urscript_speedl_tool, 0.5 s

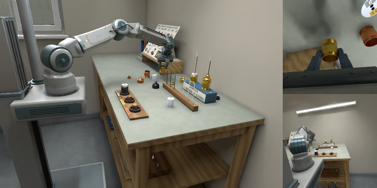R 171 353 1366, -6 86 51, -99 0 -12, 41. Base. Camera 432, 1 39 92, 100 -2 0

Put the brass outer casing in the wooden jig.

speedl(in_tool([0.160, 0.106, -0.158, -0.23, 0.00, -0.37]), a=5)
rq_move(184)
set_base([0.000, 0.000, 0.000])
